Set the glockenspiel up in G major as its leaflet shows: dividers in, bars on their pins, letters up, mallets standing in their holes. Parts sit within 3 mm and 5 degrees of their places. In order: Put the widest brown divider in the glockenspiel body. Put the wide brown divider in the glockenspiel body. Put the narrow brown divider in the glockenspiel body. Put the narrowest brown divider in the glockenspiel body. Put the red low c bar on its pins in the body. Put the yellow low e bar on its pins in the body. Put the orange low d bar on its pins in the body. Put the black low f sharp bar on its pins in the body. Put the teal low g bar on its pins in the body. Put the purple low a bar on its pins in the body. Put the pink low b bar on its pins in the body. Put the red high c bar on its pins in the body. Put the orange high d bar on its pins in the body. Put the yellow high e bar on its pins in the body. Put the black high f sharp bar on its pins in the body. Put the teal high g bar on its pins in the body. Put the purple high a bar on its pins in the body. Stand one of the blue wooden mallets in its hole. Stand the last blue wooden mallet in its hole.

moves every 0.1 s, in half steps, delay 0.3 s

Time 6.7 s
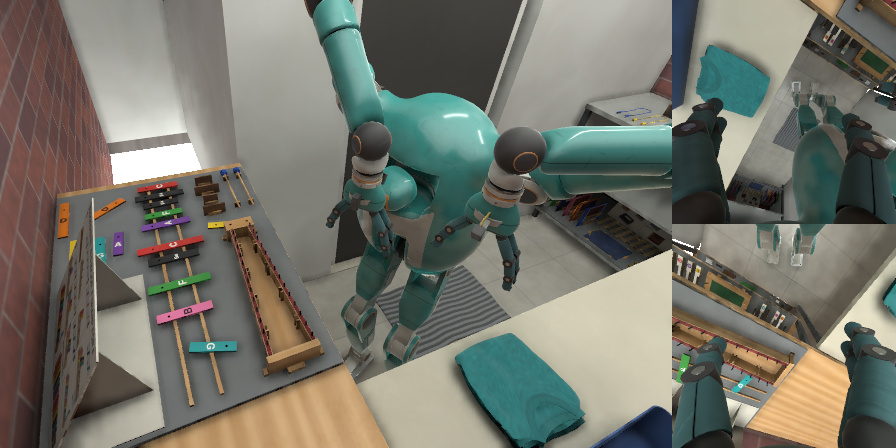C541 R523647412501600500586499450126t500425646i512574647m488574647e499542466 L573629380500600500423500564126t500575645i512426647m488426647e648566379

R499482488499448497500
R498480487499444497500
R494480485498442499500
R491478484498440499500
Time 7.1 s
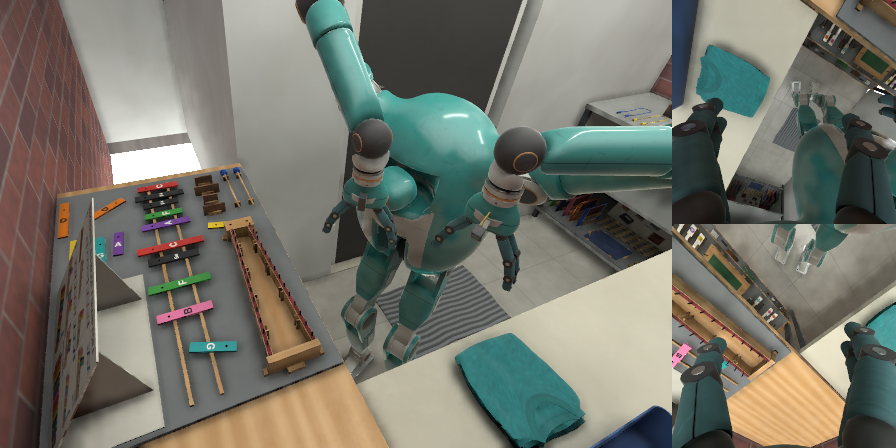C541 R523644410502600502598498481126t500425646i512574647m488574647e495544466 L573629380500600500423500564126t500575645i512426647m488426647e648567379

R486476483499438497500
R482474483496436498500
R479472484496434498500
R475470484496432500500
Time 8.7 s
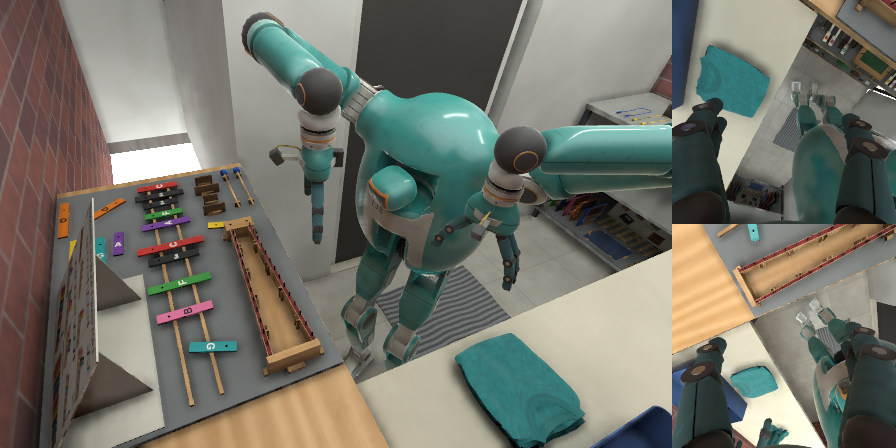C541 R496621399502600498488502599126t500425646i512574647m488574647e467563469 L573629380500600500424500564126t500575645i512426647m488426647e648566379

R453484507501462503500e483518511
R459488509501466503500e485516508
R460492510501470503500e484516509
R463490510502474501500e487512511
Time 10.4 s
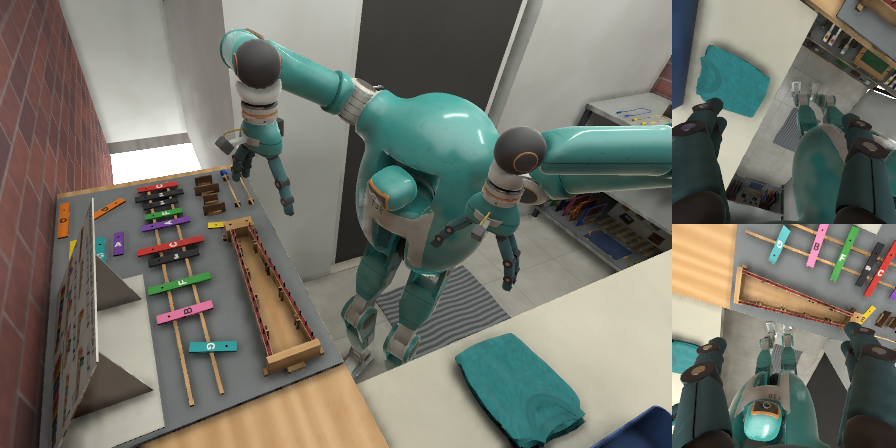C541 R472614404500600500430500571126t500425646i512574647m488574647e457573475 L573629380500600500423500564126t500575645i512426647m488426647e648566379

R426492490485502515500 L516504470
R411490488483504518500 L521504466
R398490486481504519500 L524506460
R390490484480504521500 L524506456
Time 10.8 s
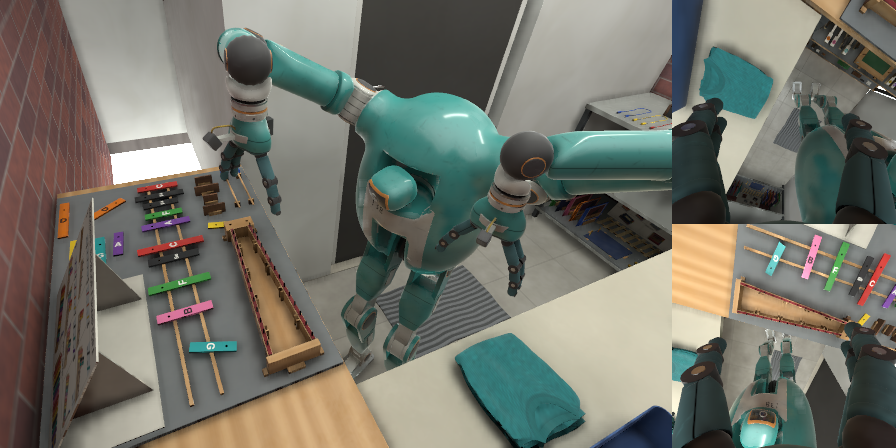C541 R465613403495600495430500572126t500425646i512574647m488574647e456574477 L575629377500600500423500564126t500575645i512426647m488426647e650568378

R389492483479504523500 L525506454
R389494479479506523500 L527506451
R390498477480506524500 L527506451
R390500477480504524500 L528506452
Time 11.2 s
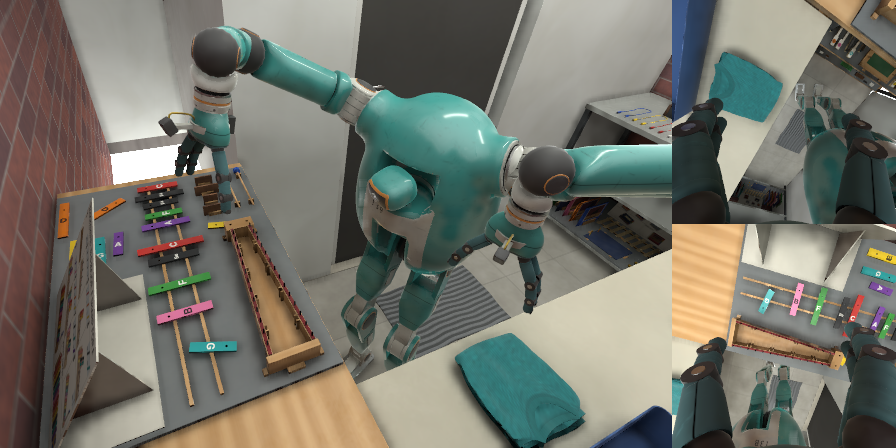C541 R443611400481597482432500574126t500425646i512574647m488574647e453575482 L580630368499600500423500564126t500575645i512426647m488426647e655572378

R389502474479504525500 L527506453
R388504471478504524500 L525506454
R391506471479504523500 L523506458
R391508471480506524500 L521504461
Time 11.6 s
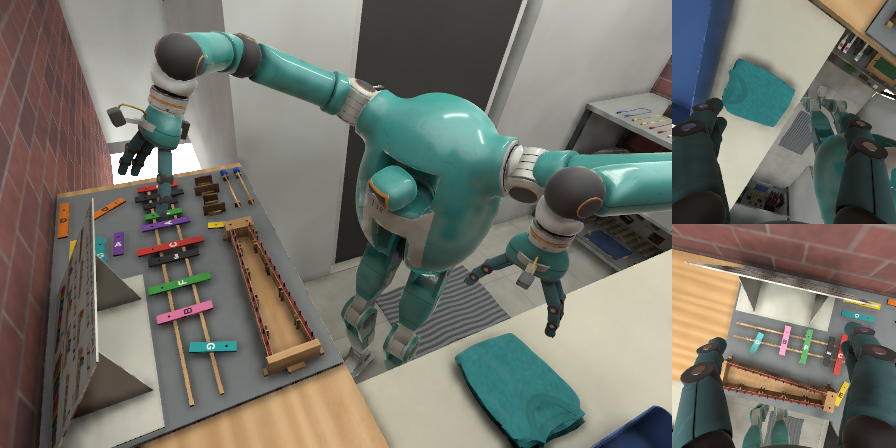C541 R418610395464588470435500576126t500425646i512574647m488574647e451579484 L586632357499600500424500564126t500575645i512426647m488426647e658576377

R394508470480506524500 L517504468
R400508471480504524500 L514504474
R416506475484502521500 L510502482
R432506479487502516500 L506500489
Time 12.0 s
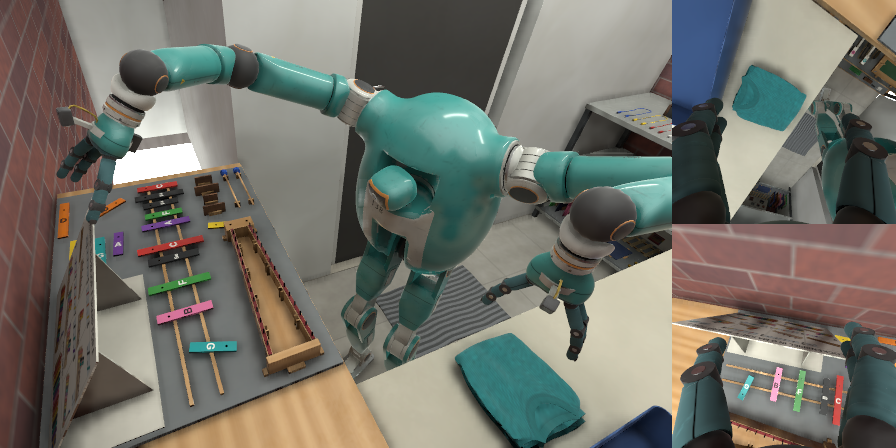C541 R393611389449575459438500578126t500425646i512574647m488574647e450584480 L591633348499600500424500564126t500575645i512426647m488426647e660579377

R450504482490502510500 L503500495
R466504486493502508500
R481502492496502507500
R490500497
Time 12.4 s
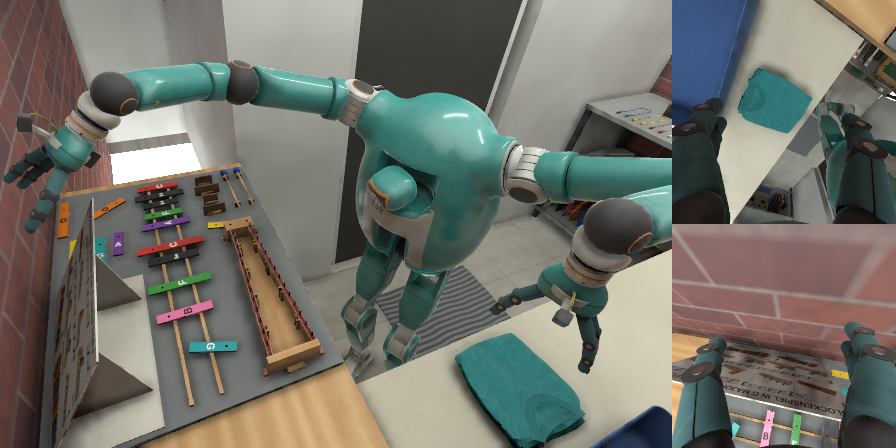C541 R373612384438562453439500579126t500425646i512574647m488574647e451591472 L593633344499600500424500564126t500575645i512426647m488426647e661579377

R496500498
L500500500
hold
hold
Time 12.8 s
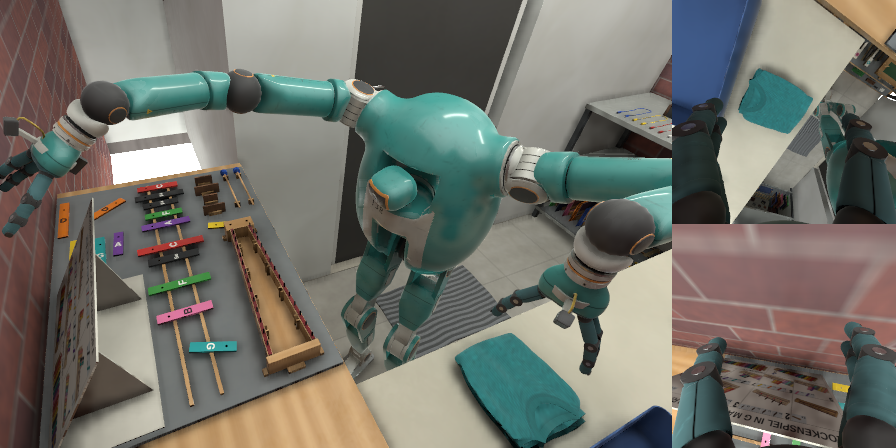C541 R368612382434558452440499580126t500425646i512574647m488574647e453593468 L593633344499600500424500564126t500575645i512426647m488426647e661579377

hold
R502502508t500504500i500496500m500496500
R504508518502500496500t500512500i500488500m500488500
R509514534504502493500
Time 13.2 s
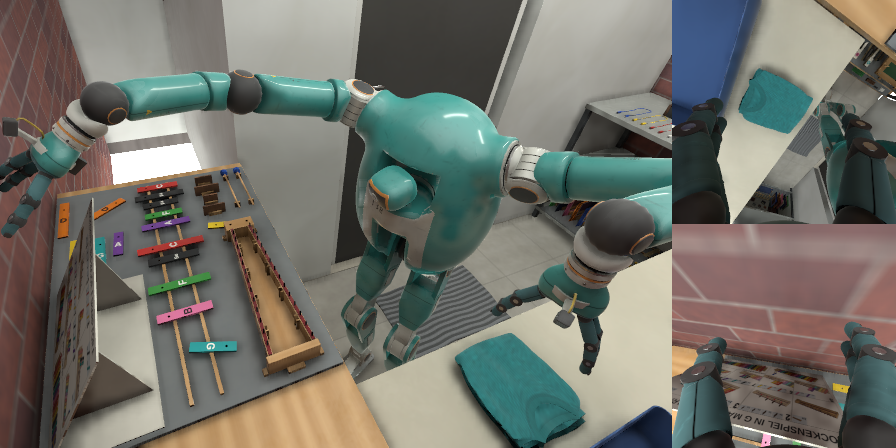C541 R368612382434558452440499580126t500425646i512574647m488574647e453593467 L593633344500600500424500564126t500575645i512426647m488426647e661579377

R515520549505502491500t500510499i500489499m500489499
R518526564507502490500t500507499i500490499m500490499e472486581
R521534575508502489500t500506500i500489500m500489500e478486583
R524536581510504485500t500506500i500488500m500488500e484494584
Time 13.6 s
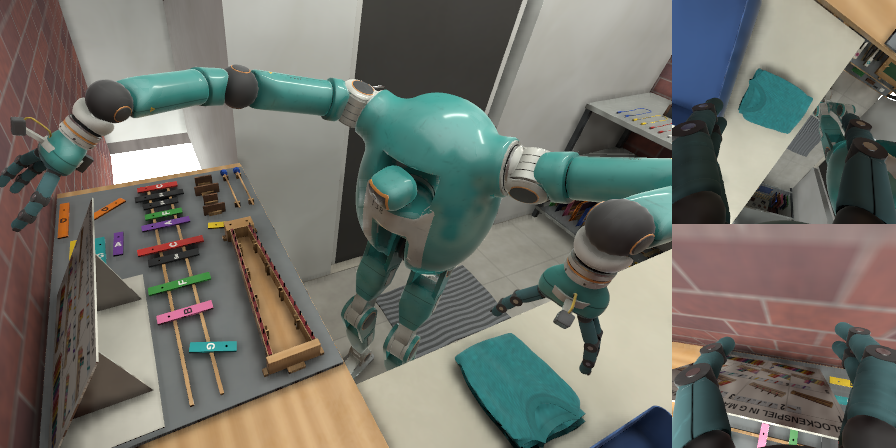C541 R370615387436561453441500581109t500436646i512562647m488562647e450592473 L593633343499600500423500564126t500575645i512426647m488426647e661579377

R524532586510504485500t500506500i500487498m500487498e488496580
R524544586511504483500t500508500i500488494m500488494e491500575
R524538586510504485500t500508500i500487488m500487488
R524540586510502485500t500509499i500488486m500488486
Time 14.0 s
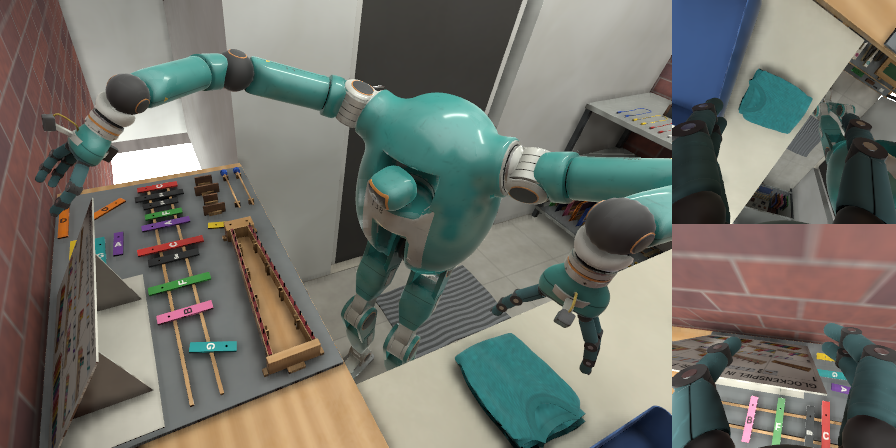C541 R375622404440569459443500582089t500443646i512550647m488550647e445590492 L593633344499600499424500564126t500575645i512426647m488426647e661580377

R524538586510502485500t500509496i500489490m500489490
R524540586511504483500t500509492i500490495m500490495
R523538583510504482500t500510488i500490498m500490498
R522538585509504484500t500512487i500487499m500487499
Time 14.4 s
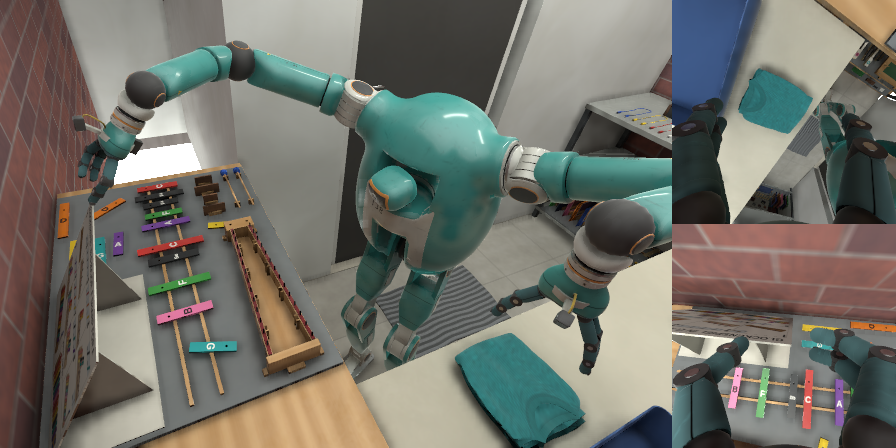C541 R380631423447578466445500584062t500453645i512532634m488532634e444590509 L593633343499600500423500564126t500575645i512426647m488426647e661579377

R524538586510504485500t500510491i500492499m500492499
R524540586511504483500t500508496i500495500m500495500
R522540585510504482500t500506499i500496500m500496500
R522540585509504484500t500506500i500497500m500497500
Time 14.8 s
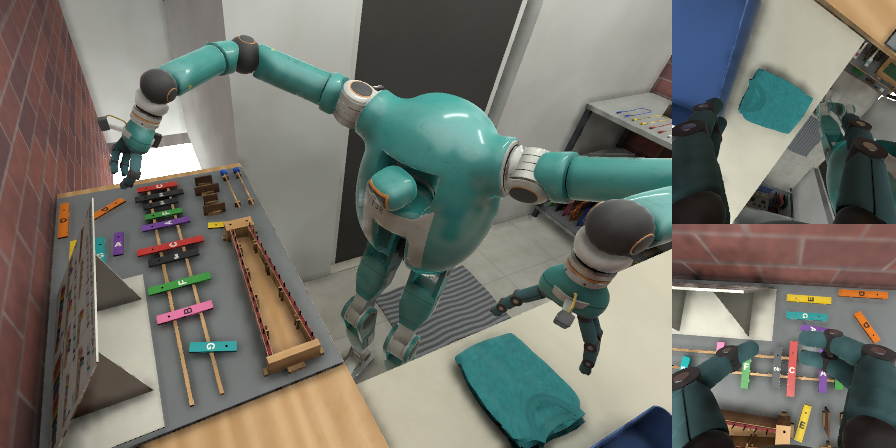C541 R386640442456586473448500585036t500467632i512520631m488520631e445590523 L593633343499600500424500564126t500575645i512426647m488426647e661579377

R522538585509502484500t500508500
R524538586509502484500
R524540586510504485500t500506500
R522540585509504484500t500505500
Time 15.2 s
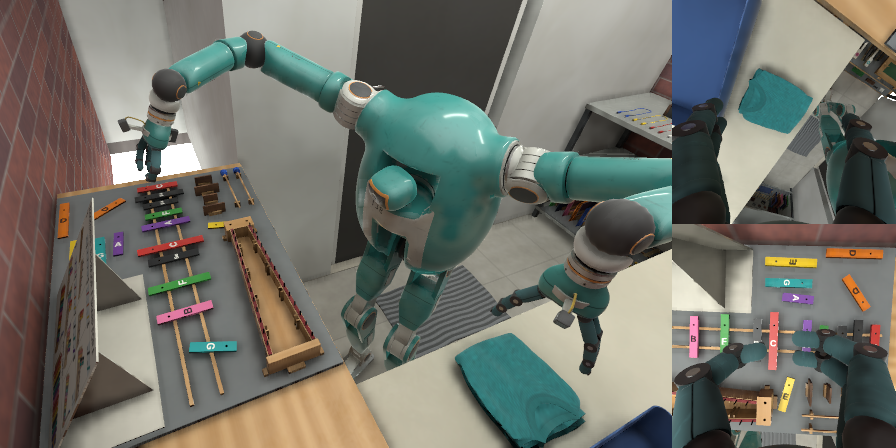C541 R391649461466592480450500587024t500475629i512516630m488516630e449591536 L593633344499600500424500564126t500575645i512426647m488426647e661579377

R522540585510504482500t500501499i500499500m500499500
R522540585510504482500t500504497i500495498m500495498
R522540585509504484500t500501499i500499500m500499500
R522538585509504484500t500501501i500501501m500501501
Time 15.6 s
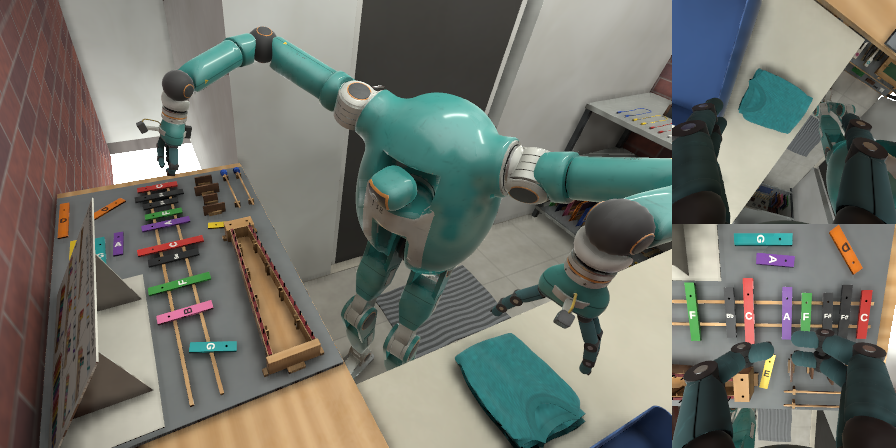C541 R397657481476596487453500588016t500482630i512515630m488515630e455590546 L593633344499600500424500564126t500575645i512426647m488426647e661579377

R522540585509504484500i500503501m500503501
R522542582509504484500
R522546578506504485500
R517556566505504487500
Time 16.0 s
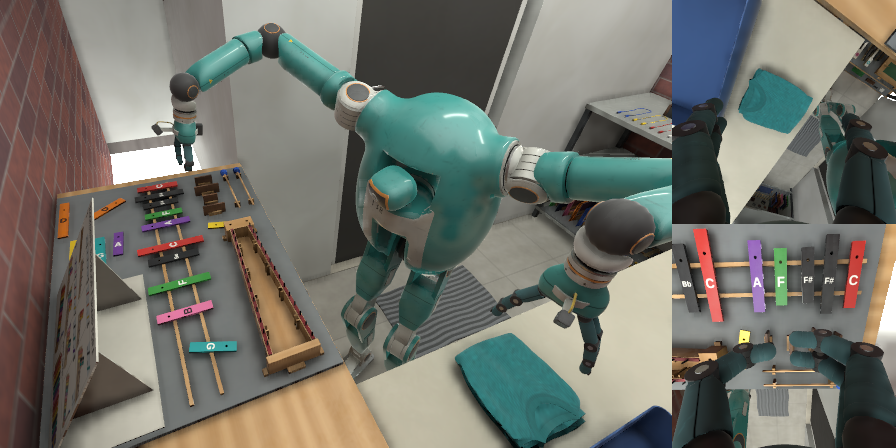C541 R402666500488599494456500590013t500483629i512514630m488514630e460589553 L593633344499600500423500564126t500575645i512426647m488426647e661579377

R514564551506502489500
R508568527
R503566511
R501552503
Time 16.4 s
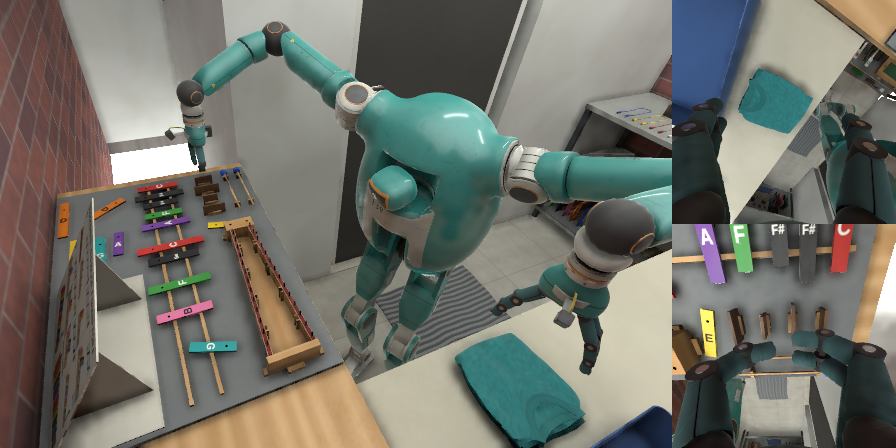C541 R407677516499600499458501591015t500483630i512515631m488515631e463589557 L593633344499600500424500564126t500575645i512426647m488426647e661579377

R500536500
R500520500
R500510500
hold
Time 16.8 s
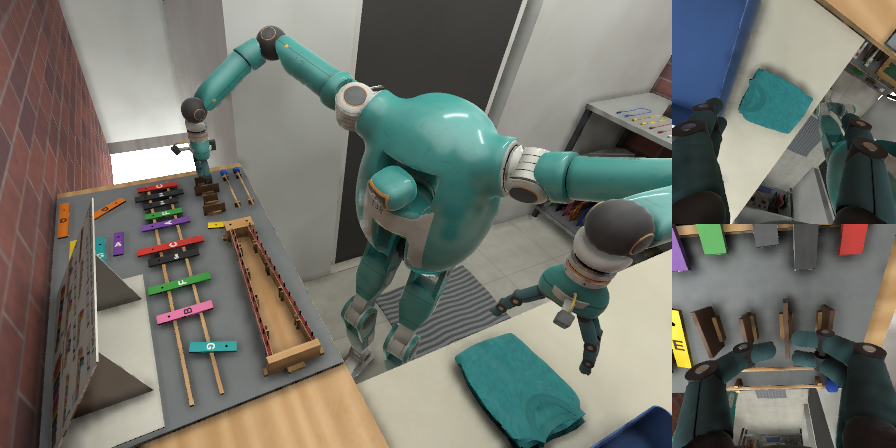C541 R408690518500600500458500591015t500483630i512515631m488515631e460591555 L593633344499600500424500564126t500575645i512426647m488426647e661579377

hold
R500500500
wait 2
R501508503 L502498501
R500518504
R500528504 L500500500
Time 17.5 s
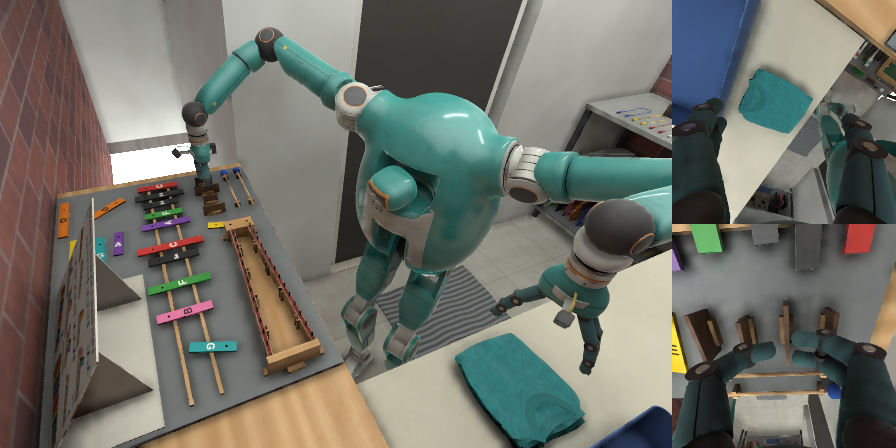C541 R408692518500600500458500591015t500483630i512515631m488515631e459592554 L593633344499600500423500564126t500575645i512426647m488426647e661579377

R498532504498498499500
R498526504
R499516502500500500500
R502508501
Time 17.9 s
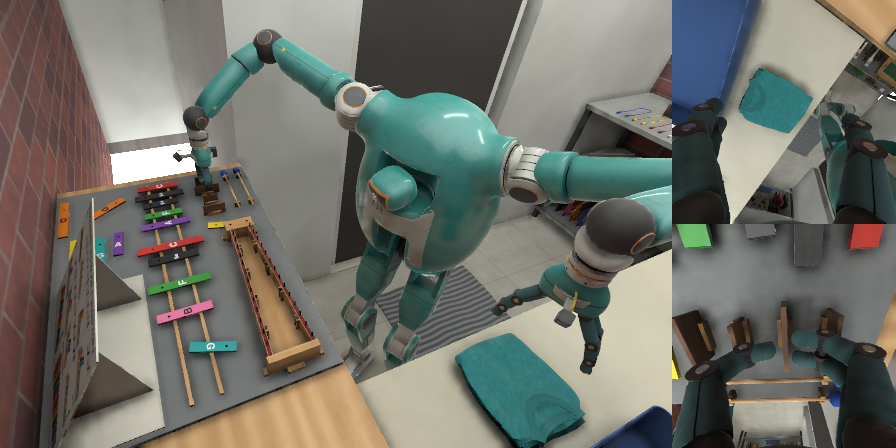C541 R408697519500600500458500591015t500483630i512515631m488515631e458593553 L594633344499600500424500564126t500575645i512426647m488426647e661580377

hold
R500500500
Rt500505500i500496500m500496500
Rt500506500i500495500m500495500
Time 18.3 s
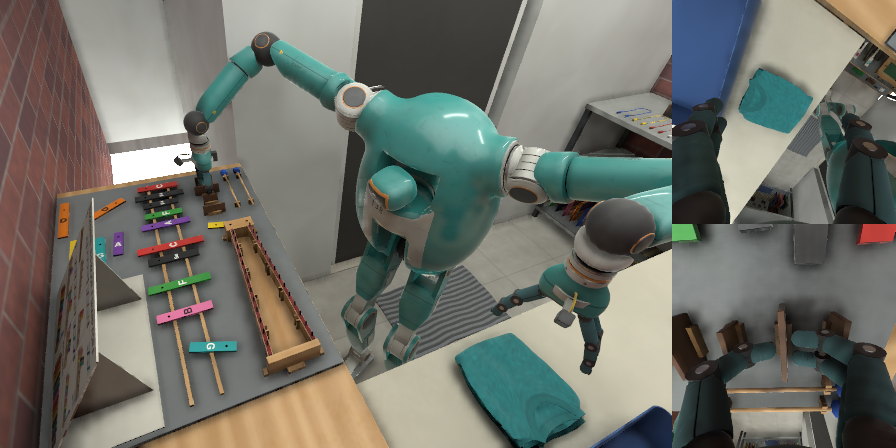C541 R408700519500600500458501591015t500483630i512515631m488515631e457595552 L593633344499600500424500564126t500575645i512426647m488426647e661580377

Ri500495500m500495500
Rt500504500i500495500m500495500
Rt500503500i500495500m500495500
Rt500499500i500498500m500495500
Rt500502497i500498498m500498498
